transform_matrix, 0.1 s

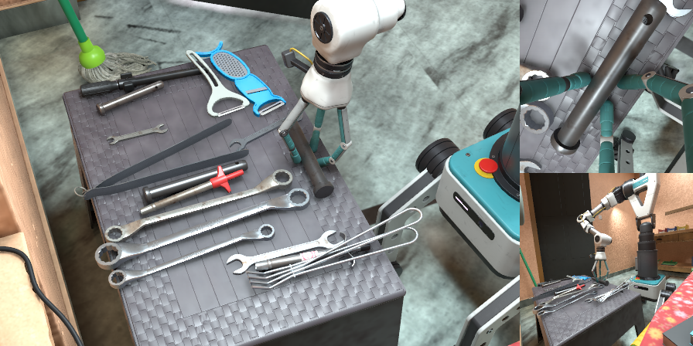R 379 -197 446, 10 -2 -99, -98 16 -10, 29, tips 0 -25 200, 16 10 200, -15 10 200. Camera 894 527 1464, -32 -55 -77, -88 48 1
matrix: -0.161 -0.982 0.101 0.379 -0.987 0.160 -0.018 -0.197 0.002 -0.103 -0.995 0.446; gripper: 0.029; thumb: 0.000 -0.025 0.200; index: 0.016 0.010 0.200; middle: -0.015 0.010 0.200

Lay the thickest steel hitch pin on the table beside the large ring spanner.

matrix: -0.161 -0.982 0.101 0.379 -0.987 0.160 -0.018 -0.197 0.001 -0.103 -0.995 0.446; gripper: 0.000; thumb: 0.000 -0.001 0.191; index: -0.006 -0.004 0.188; middle: 0.006 -0.004 0.189
